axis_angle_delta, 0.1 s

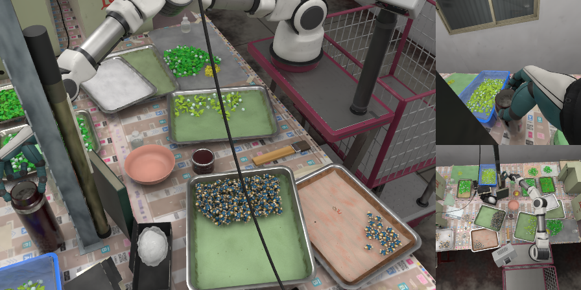R 1135 203 195, 7 67 -74, 100 -7 3, 51, tips 15 14 124, 24 80 126, 6 79 125, -10 40 66. Camera 985 873 887, -29 -64 -71, -91 40 0

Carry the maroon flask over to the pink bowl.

position: 0.0 0.0 0.0; gripper: 3.5; thumb: 0.0 0.5 0.0; index: 0.0 -0.2 0.0; middle: 0.0 -0.2 0.0; ring: 0.0 0.0 0.0
